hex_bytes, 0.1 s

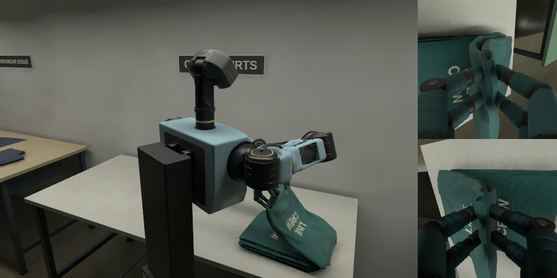R 240 631 1109, 29 94 -18, -80 35 49, 4, tips 18 -12 129, 19 8 127, -19 10 128, -19 -11 130. L 343 632 1276, 51 80 -31, 69 -60 -42, 4, tips 19 12 129, 19 -8 128, -19 -9 128, -19 11 130. Base. Camera 865, 0 30 95, 100 2 0

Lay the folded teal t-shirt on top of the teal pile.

80982D80F7EF7F2808FFF8008008008008008008008008008008008008007D97F8800800800FFF800800800800800800800800800800800800800800800
